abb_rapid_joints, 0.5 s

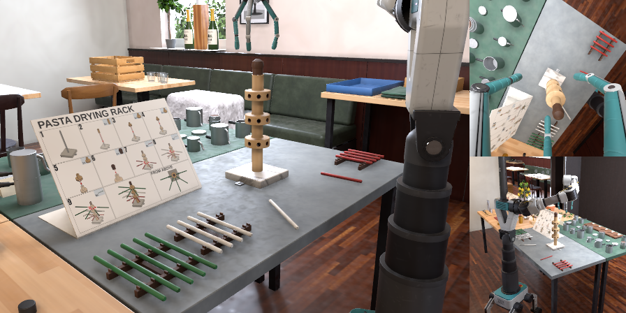R joints 129 60 -114 90 -72 99 55, 505 -328 415, 0 1 -100, -89 46 1, 125, tips 0 -69 200, 60 35 200, -59 34 199. Torso joints 369. Base. Camera 172 1029 470, 27 -92 -29, -96 -28 -1
MoveAbsJ [129.4,59.7,-114.1,90.2,-71.7,99.1,55.2], vmax, fine, tool0;
g_MoveTo 125.0;
Set_thumb [0.0,-69.1,199.9];
Set_index [60.5,34.7,199.7];
Set_middle [-58.9,33.8,199.5];
Set_torso [369.3];
Set_base [0.0,0.0,0.0];

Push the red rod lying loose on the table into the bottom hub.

MoveAbsJ [128.8,72.6,-116.8,93.0,-79.3,98.4,15.5], vmax, fine, tool0;
g_MoveTo 82.4;
Set_thumb [0.0,-47.0,199.8];
Set_index [41.1,23.8,199.7];
Set_middle [-38.1,22.0,198.9];
Set_torso [367.5];
Set_base [0.1,-0.1,0.0];
